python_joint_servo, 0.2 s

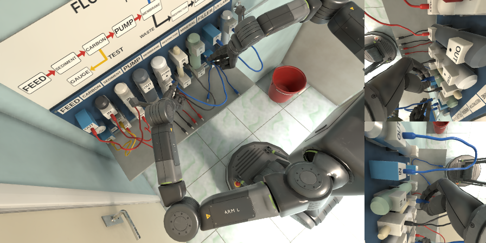R joints 97 14 -85 91 -104 85 25, 525 53 303, 62 56 -54, -20 -55 -81, 7, tips 15 35 124, 23 56 125, 6 57 125, -11 43 56, -22 42 51. L joints 68 65 -58 100 -80 62 -31, 536 241 302, 53 -83 -16, 1 -18 98, 6, tips 15 -36 124, 24 -58 125, 6 -57 126, -10 -42 56, -22 -41 51. Torso joints 378. Base. Camera 153 436 972, 35 -16 -92, -65 -75 -11
right.servo_j([1.687, 0.240, -1.490, 1.596, -1.810, 1.477, 0.438])
right.gripper.move(0.007)
right.move_thumb(0.015, 0.035, 0.124)
right.move_index(0.023, 0.056, 0.125)
right.move_middle(0.006, 0.057, 0.125)
right.move_ring(-0.011, 0.043, 0.056)
right.move_little(-0.022, 0.042, 0.051)
left.servo_j([1.186, 1.135, -1.015, 1.746, -1.404, 1.077, -0.542])
left.gripper.move(0.006)
left.move_thumb(0.015, -0.036, 0.124)
left.move_index(0.024, -0.058, 0.125)
left.move_middle(0.006, -0.057, 0.126)
left.move_ring(-0.010, -0.042, 0.056)
left.move_little(-0.022, -0.041, 0.051)
torso.move(0.378)
base.move(0.000, 0.000, 0.000)

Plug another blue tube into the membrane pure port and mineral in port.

right.gripper.move(0.000)
right.move_thumb(0.014, 0.050, 0.119)
right.move_index(0.022, 0.047, 0.122)
right.move_middle(0.006, 0.050, 0.121)
right.move_ring(-0.011, 0.043, 0.055)
left.gripper.move(0.000)
left.move_thumb(0.017, -0.053, 0.118)
left.move_index(0.022, -0.049, 0.122)
left.move_middle(0.005, -0.048, 0.121)
left.move_ring(-0.010, -0.043, 0.056)
left.move_little(-0.021, -0.041, 0.052)
